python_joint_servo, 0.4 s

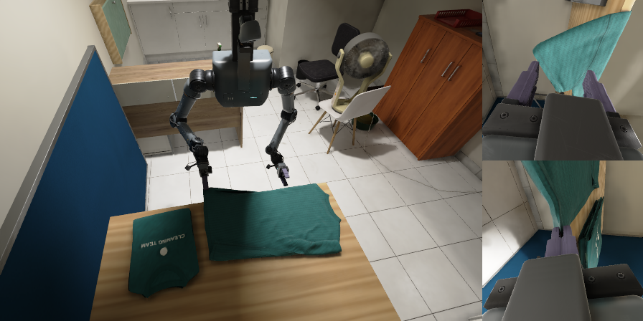R joints -12 32 -18 121 8 -38 -64, 520 -236 806, 91 10 -41, 40 5 91, 4. L joints -18 20 -41 74 61 28 127, 375 265 625, 99 10 8, -8 -1 100, 69. Torso joints 320. Base. Camera 1256 -118 1838, -66 6 -75, 9 100 1
right.servo_j([-0.210, 0.562, -0.314, 2.116, 0.141, -0.664, -1.108])
right.gripper.move(0.004)
left.servo_j([-0.317, 0.341, -0.714, 1.292, 1.062, 0.486, 2.222])
left.gripper.move(0.069)
torso.move(0.320)
base.move(0.000, 0.000, 0.000)

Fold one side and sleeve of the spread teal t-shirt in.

right.servo_j([-0.186, 0.588, -0.272, 2.210, 0.073, -0.773, -1.048])
right.gripper.move(0.005)
left.servo_j([-0.325, 0.356, -0.719, 1.326, 1.060, 0.469, 2.207])
torso.move(0.278)
